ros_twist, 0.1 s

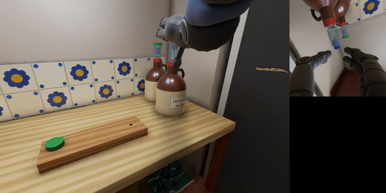R 632 122 305, 94 34 -1, -32 89 34, 36, tips 0 -30 177, 15 28 179, -15 28 178. Base. Head 23 21. Camera 139 34 278, 86 36 -36, 39 -92 0

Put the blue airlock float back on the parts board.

twist: {linear: {x: 0.007, y: -0.003, z: 0.007}, angular: {x: 0.00, y: 0.00, z: 0.00}}
gripper: {position: 0.036}
thumb: {thumb_x: 0.000, thumb_y: 0.000, thumb_z: 0.000}
index: {index_x: 0.000, index_y: 0.000, index_z: 0.000}
middle: {middle_x: 0.000, middle_y: 0.000, middle_z: 0.000}
cmd_vel: {linear: {x: 0.000, y: 0.000}, angular: {z: 0.00}}
head: {pan: 0.00, tilt: 0.00}
